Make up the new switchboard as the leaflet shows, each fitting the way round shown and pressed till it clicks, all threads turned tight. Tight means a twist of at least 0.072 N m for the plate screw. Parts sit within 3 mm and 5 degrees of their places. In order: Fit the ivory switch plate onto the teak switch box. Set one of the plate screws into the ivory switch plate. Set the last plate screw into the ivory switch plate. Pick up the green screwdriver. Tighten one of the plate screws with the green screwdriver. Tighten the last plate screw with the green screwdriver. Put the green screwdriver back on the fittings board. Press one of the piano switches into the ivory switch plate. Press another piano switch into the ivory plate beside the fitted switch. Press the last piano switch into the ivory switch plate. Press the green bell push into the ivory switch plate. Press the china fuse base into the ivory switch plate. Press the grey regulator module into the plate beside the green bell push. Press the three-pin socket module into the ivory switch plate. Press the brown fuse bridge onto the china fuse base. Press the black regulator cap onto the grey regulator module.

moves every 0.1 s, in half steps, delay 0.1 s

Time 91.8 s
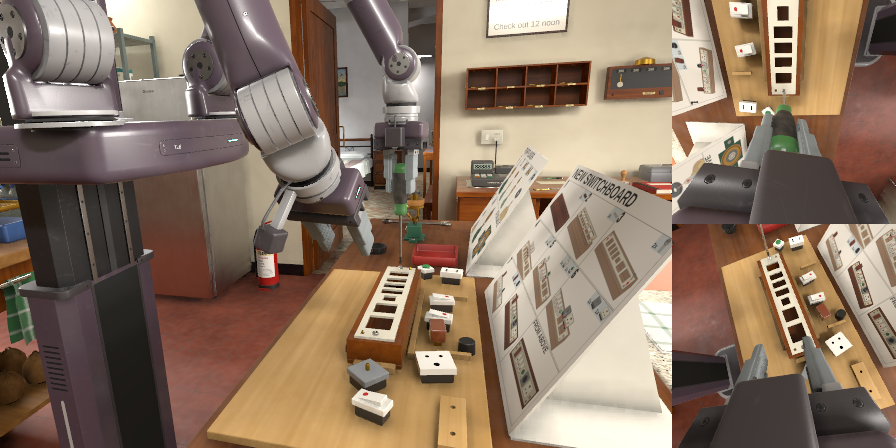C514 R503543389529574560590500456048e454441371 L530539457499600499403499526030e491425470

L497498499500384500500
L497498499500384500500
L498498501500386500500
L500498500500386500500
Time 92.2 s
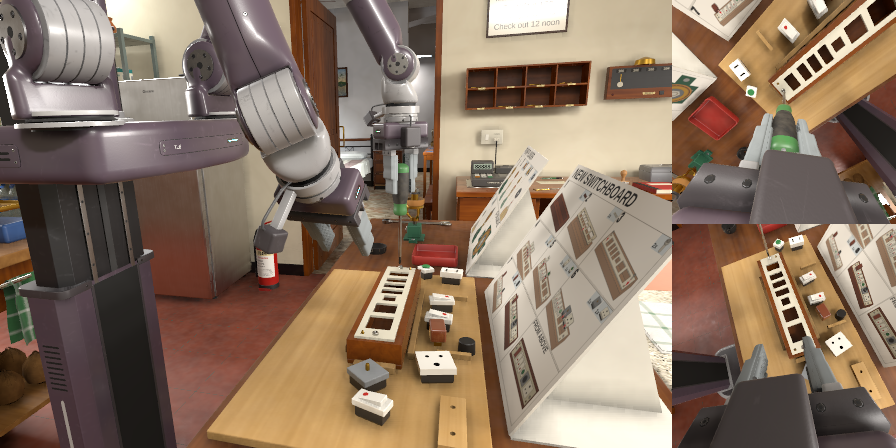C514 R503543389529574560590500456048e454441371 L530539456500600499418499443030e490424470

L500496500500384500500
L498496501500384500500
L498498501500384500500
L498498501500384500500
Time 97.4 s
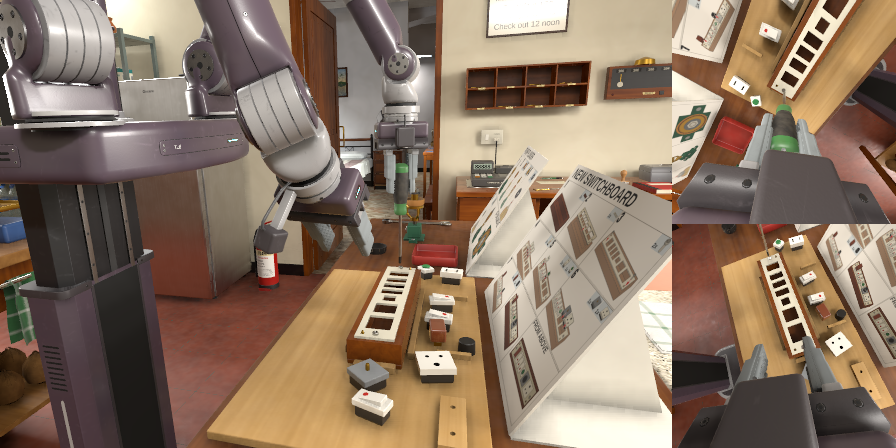C514 R503543389529574560590500456048e454441371 L530539457500600499404500472030e490425470

L498498501500384500500
L498498501500384500500
L498498501500386500500
L498498501500386500500
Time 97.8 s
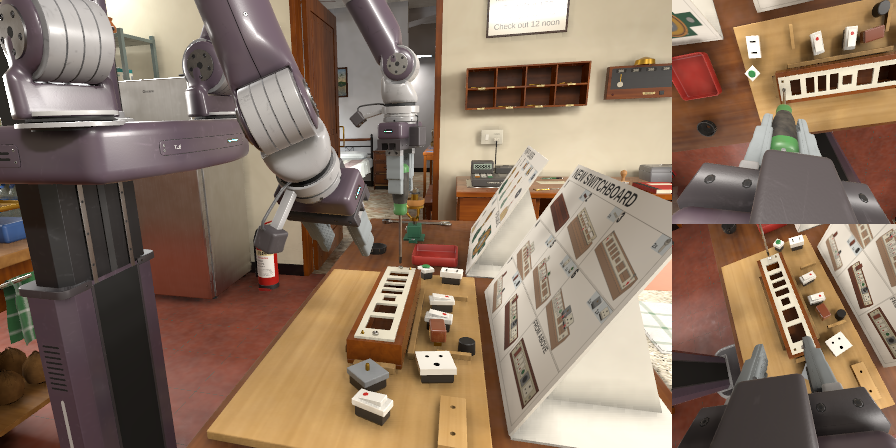C514 R503543389529574560590500456048e454441371 L530539457500600500460500409030e490425470

L498498501500384500500
L498498501499384498500
L498498501499384498500
L498498501500384500500
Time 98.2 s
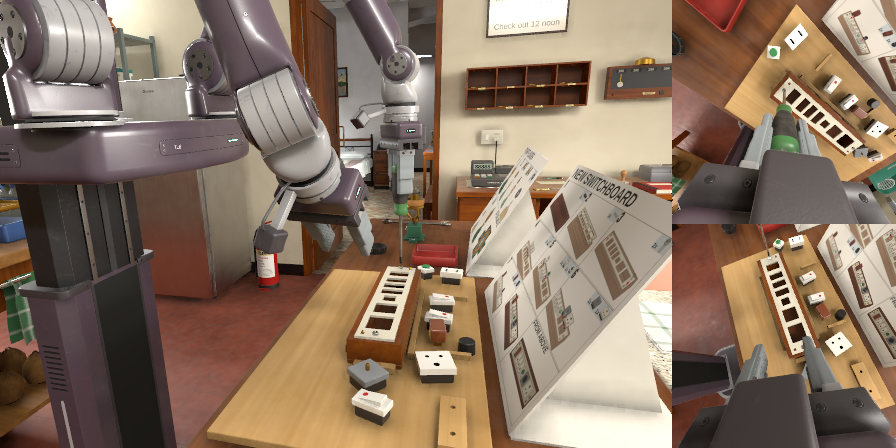C514 R503543389529574560590500456048e454441371 L530539457501600500544500410030e490425470

L498498501500384500500
L498498501500384500500
L498498501499384498500
L498498501499394498500
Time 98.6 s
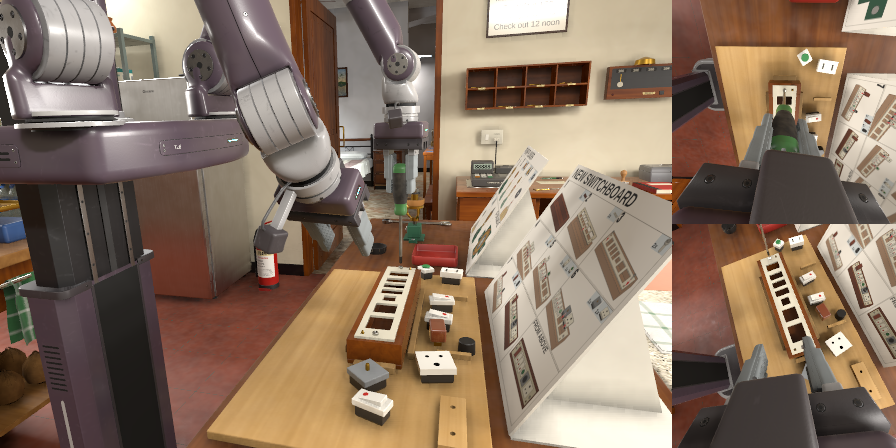C514 R503543389529574560590500456048e454441371 L530539457500600501597500477030e490425470

L498496501500434500500
L498496501500476500500
hold
hold
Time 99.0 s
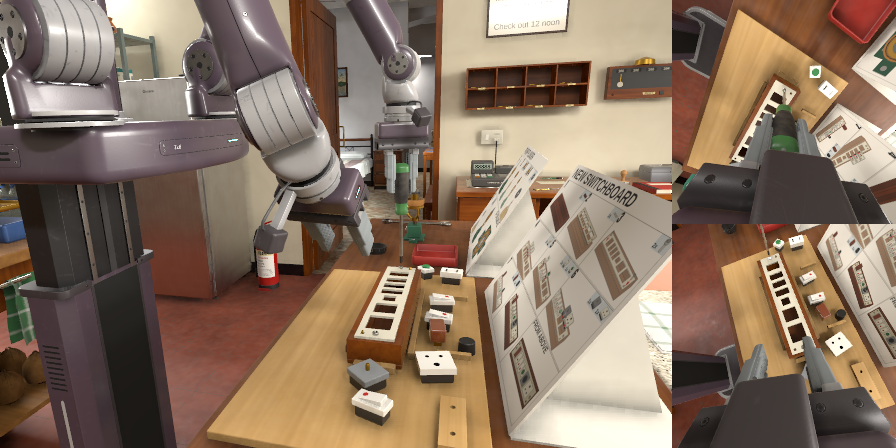C514 R503543389529574560590500456048e454441371 L530539457500600501600500506030e490425470

L497504499500500500500
L497510499
L498512501
L498510501500508500500
L497506499500548500500
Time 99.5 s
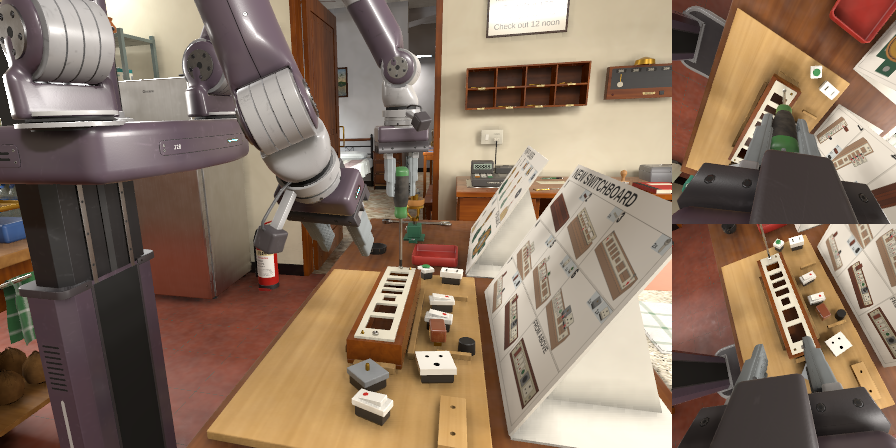C514 R503543389529574560590500456048e454441371 L530541456500600501600500506030e491426469

L496502500499594498500
L497502502498614501500
L498502501498618501500
L498502501500618500500
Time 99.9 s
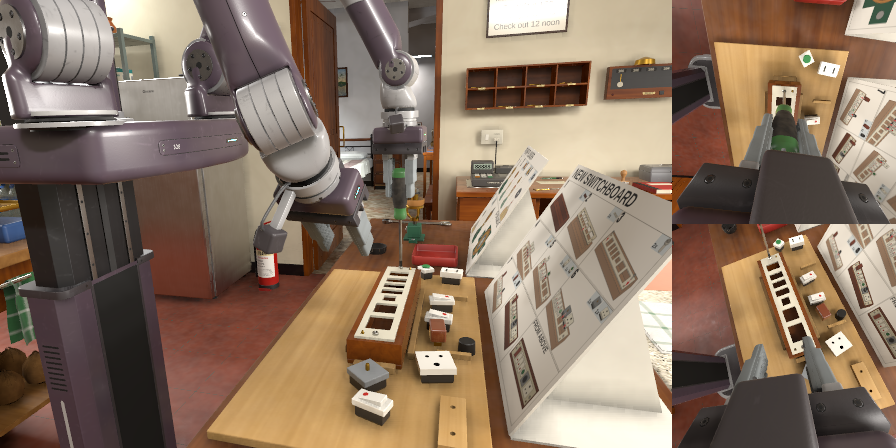C514 R503543389529574560590500457048e455441371 L530541457501600501581500442030e491426469

L497502499500618500500
L497502499500620500500
L498502501498620501500
L498502501498618501500
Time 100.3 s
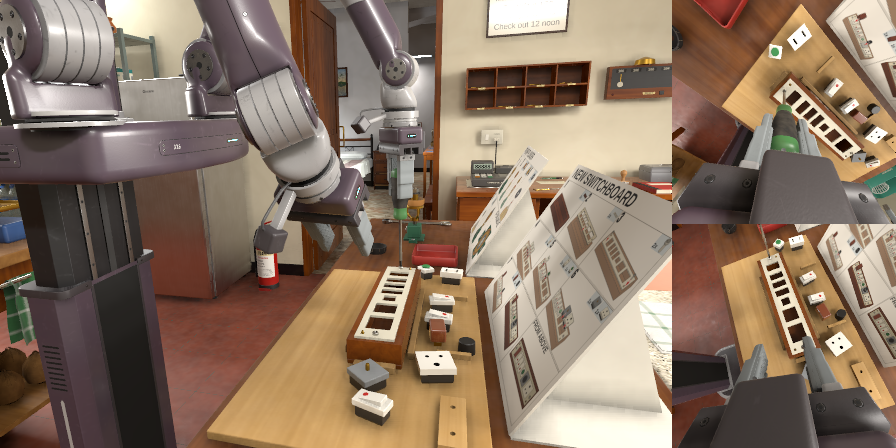C514 R503543389529574560590500457048e455441371 L530541457501600500506500400030e491426470

L497502499500618500500
L497502499500620500500
L497502499498620501500
L497502502498618501500
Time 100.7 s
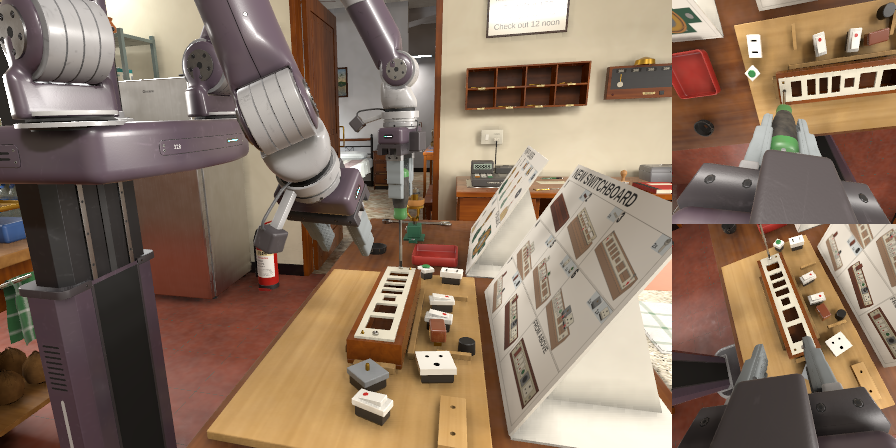C514 R503543389529574560590500456048e455441371 L530541457501600500426500432030e491426470

L496502500498618501500
L496502500500620500500
L496502500500620500500
L497502502500618500500
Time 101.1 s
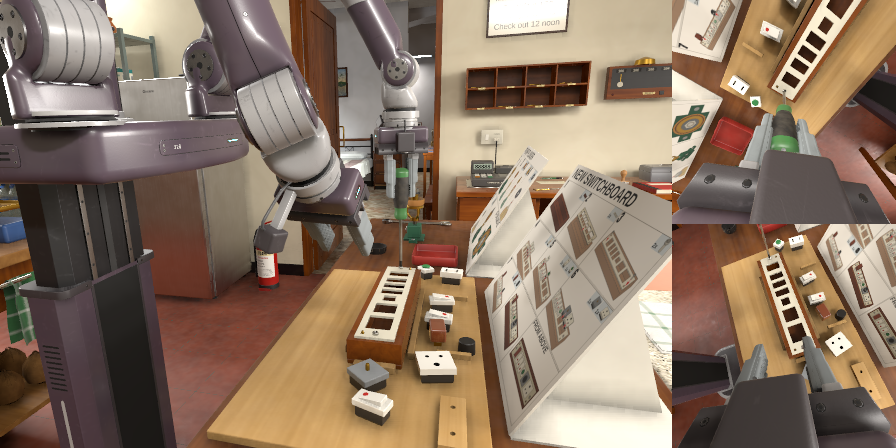C514 R503543389529574560590500456048e454441371 L530541457500600500401500515030e491426470

L498502501499618503500
L498502501501618502500
L497502502500620500500
L497502502500620500500
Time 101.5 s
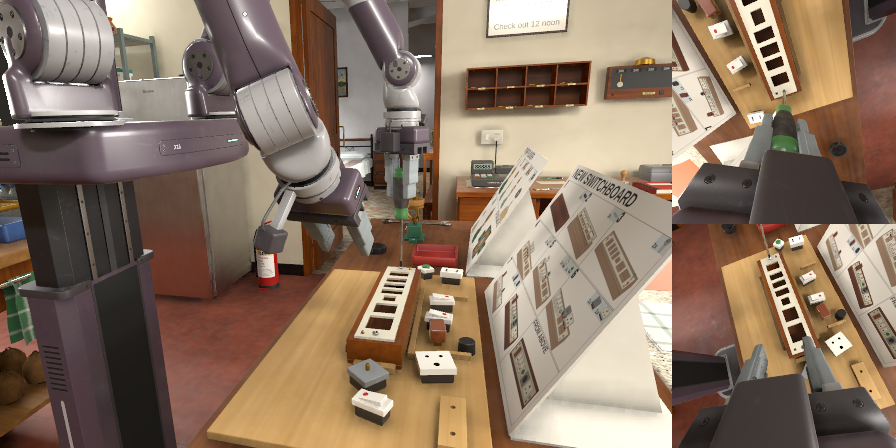C514 R503543389529574560590500456048e454441371 L530541457499600500449500586030e491427470

L497502502500608500500
L497492502500560500500
L497484502500502500500
L497484502500446500500
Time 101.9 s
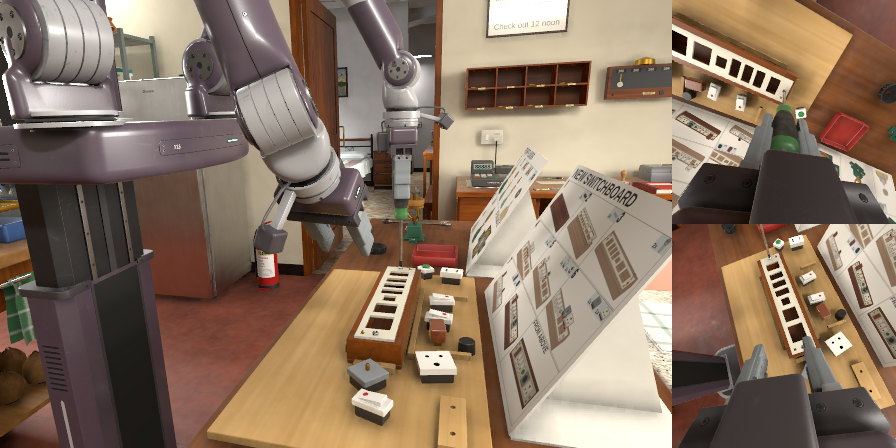C514 R503543389529574560590500456048e454441371 L530541457499600500505500600030e491426470

L498492501500406500500
L498496501500388500500
L498498501500384500500
L498498501500384500500
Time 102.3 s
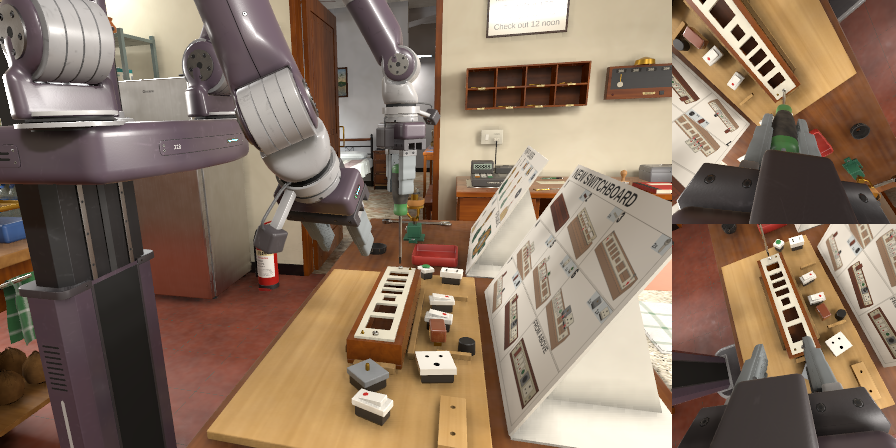C514 R503543389529574560590500456048e454441371 L530539457499600500439500579030e490425470

L498498501500386500500
L497498499500386500500
L497498499500384500500
L498498501500384500500
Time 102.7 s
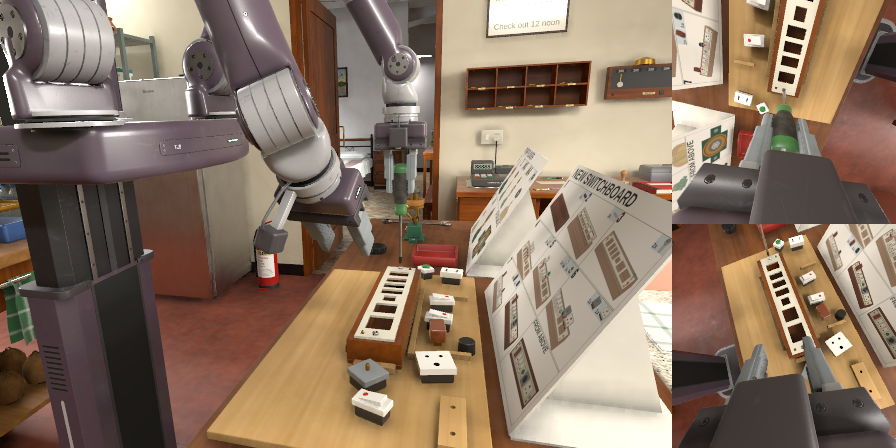C514 R503543389529574560590500456048e454441371 L530539457500600500400500504030e490425470

L498498501500386500500
L498498501500386500500
L498498501499384498500
L498498501499384498500
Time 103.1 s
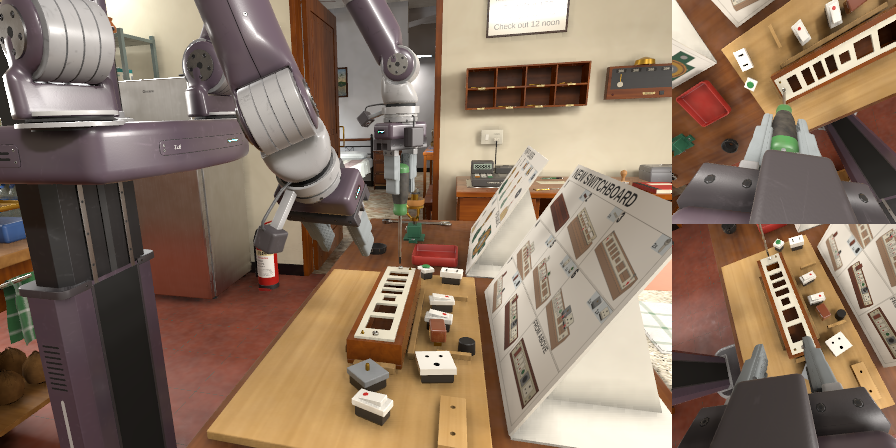C514 R503543389529574560590500456048e454441371 L530539457500600500425500434030e490425470

L497498499500384500500
L497498499498384501500
L498498501500384500500
L498498501500384500500
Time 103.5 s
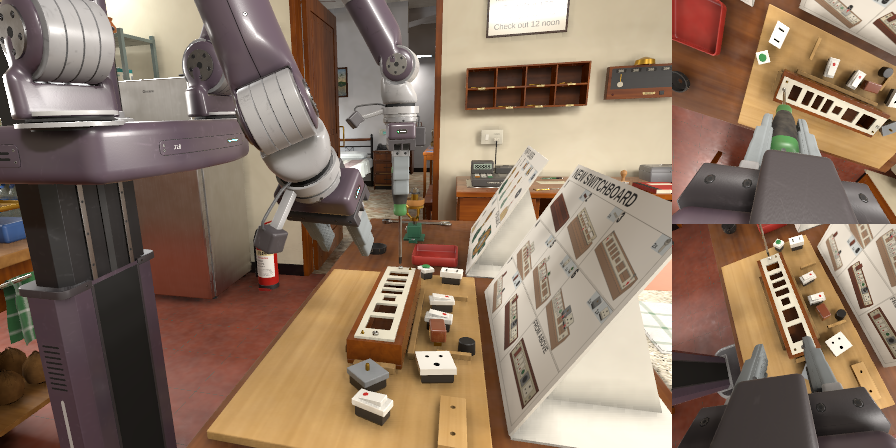C514 R503543389529574560590500456048e454441371 L530539456500600500513500401030e490425470

L498498501499386498500
L498498501499386498500
L498496501500384500500
L498496501500384500500
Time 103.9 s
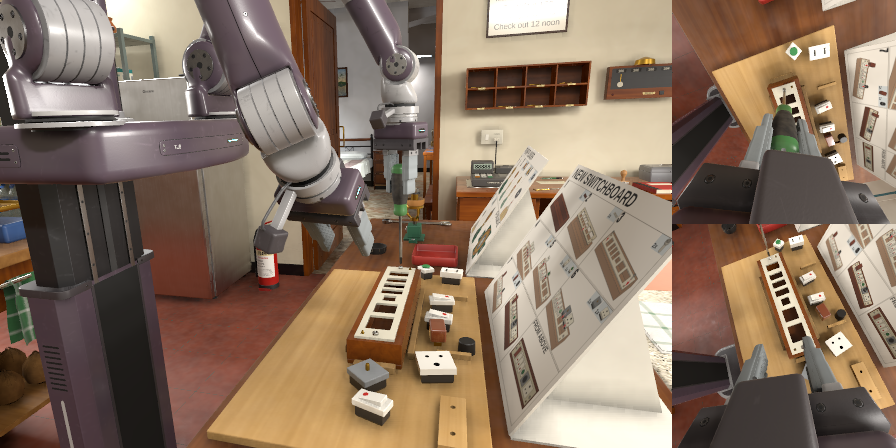C514 R503543389529574560590500456048e454441371 L530539456501600500578500437030e490425470

L498498501500392500500
L498498501500432500500
hold
L498498501
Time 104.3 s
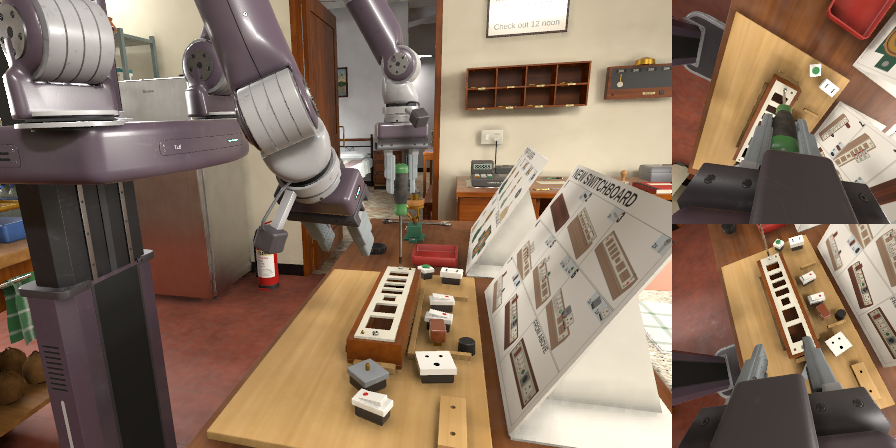C514 R503543389529574560590500456048e454441371 L530539456500600501600500506030e490425470

L498498501500500500500
L498500501
L498504501
L498508501
L498510501
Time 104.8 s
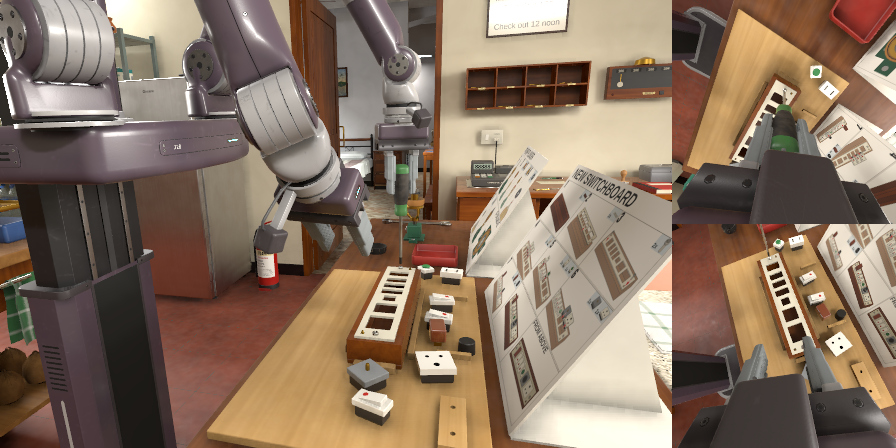C514 R503543389529574560590500456048e454441371 L530540456499600501600500506030e491426470

L498510501499508498500
L498506501499548498500
L498502501500592500500
L498502501500614500500
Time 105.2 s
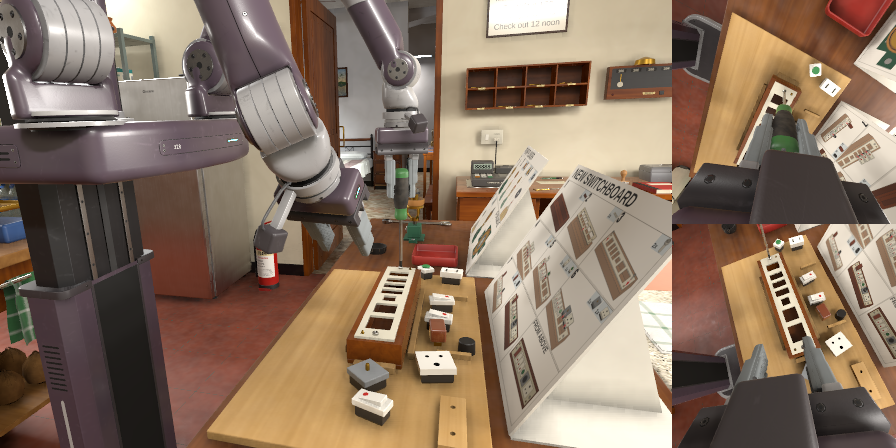C514 R503543389529574560590500456048e454441371 L530541457500600501598500482030e491427469

L498502501500618500500
L498502501500618500500
L498502501500620500500
L497502502498620501500
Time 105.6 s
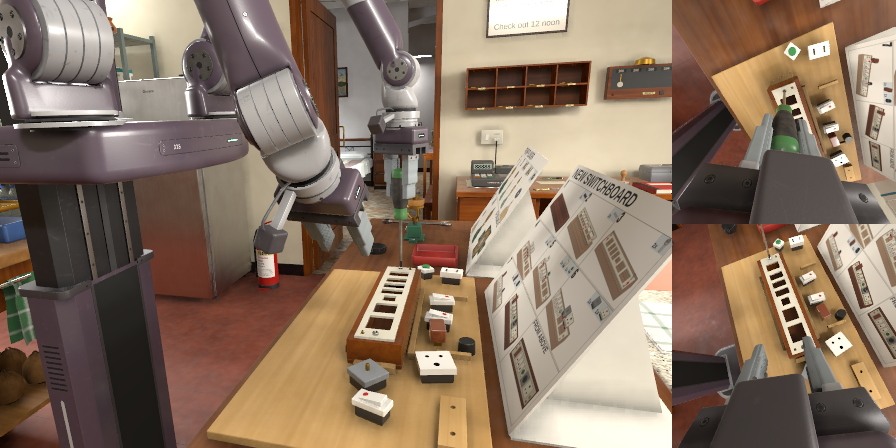C514 R503543389529574560590500457048e455441371 L530541457500600501549501413030e491426469

L497502502498618501500
L497502499500618500500
L497502499500620500500
L496502500498620501500
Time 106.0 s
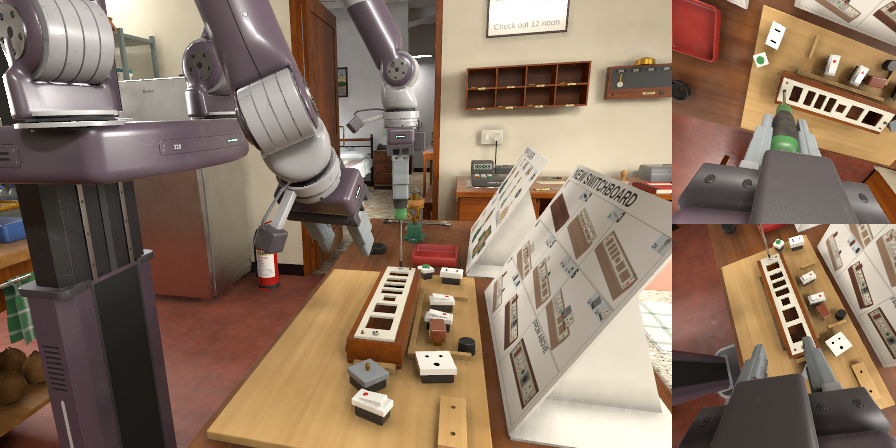C514 R503543389529574560590500456048e455441371 L530541457501600500463500407030e491426470

L497502502498618501500
L497502502498618501500
L496502500500618500500
L496502500500620500500
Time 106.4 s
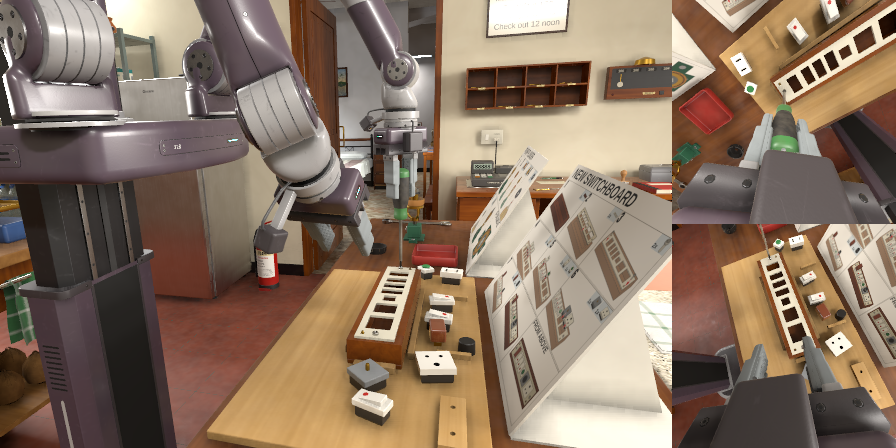C514 R503543389529574560590500456048e455441371 L530541457500600499408500460030e491426470

L497502502500620500500
L497502502498618501500
L497502502501618502500
L497502502501618502500
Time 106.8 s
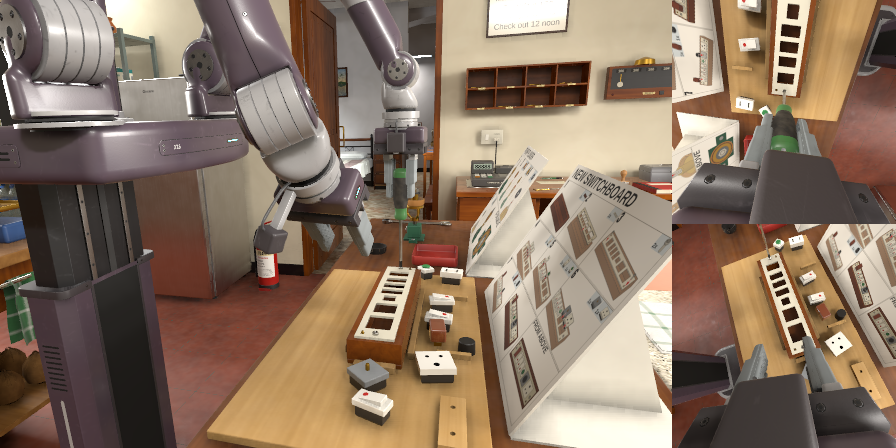C514 R503543389529574560590500456048e454441371 L530541457500600499417500555030e491427470

L497502502500620500500
L497502502500620500500
L497500502500608500500
L497492502500560500500
